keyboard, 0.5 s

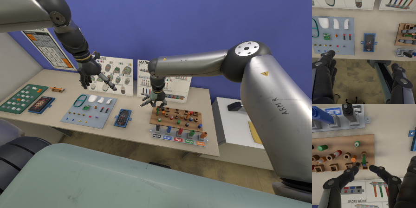R 11 572 398, 1 100 0, -98 1 17, 24, tips 0 -22 145, 23 102 129, 0 20 146, -23 102 129. L -285 379 388, 0 100 0, 98 0 -21, 126, tips 0 76 145, 23 -74 147, 0 -74 147, -23 -74 147. Base. Camera 708, 0 81 58, 100 0 0

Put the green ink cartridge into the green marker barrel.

R> f20 w3
